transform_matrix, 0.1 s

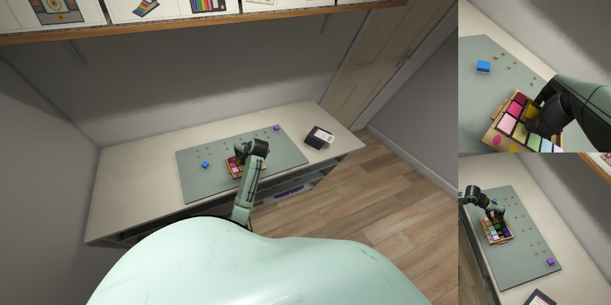R 507 -313 84, 0 -1 -100, 99 -14 0, 15, tips 20 32 148, 21 78 150, 8 54 76, -13 52 68. Base. Camera 96 -35 787, 54 -28 -79, -46 -89 0
matrix: 0.144 0.990 -0.003 0.507 0.990 -0.144 -0.008 -0.313 -0.008 -0.002 -1.000 0.084; gripper: 0.015; thumb: 0.020 0.032 0.148; index: 0.021 0.078 0.150; middle: 0.008 0.054 0.076; ring: -0.013 0.052 0.068
base: 0.000 0.000 0.000

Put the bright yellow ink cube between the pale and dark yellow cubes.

matrix: 0.152 0.988 0.001 0.507 0.988 -0.152 0.000 -0.313 0.000 0.001 -1.000 0.082; gripper: 0.000; thumb: 0.021 0.044 0.146; index: 0.022 0.066 0.147
